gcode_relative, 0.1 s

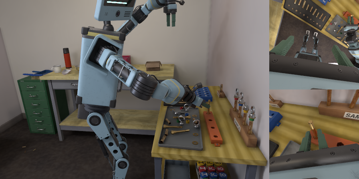R 572 -303 78, 82 20 -54, 24 -97 0, 19. L 454 26 536, 1 0 -100, 0 -100 0, 110. Base. Camera 71 -1334 558, 8 95 -31, 99 -10 -6

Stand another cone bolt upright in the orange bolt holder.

T1 G91 G1 X-15.1 Y-5.7 Z5.1 A0.1 B5.0 C-1.1 S19.3
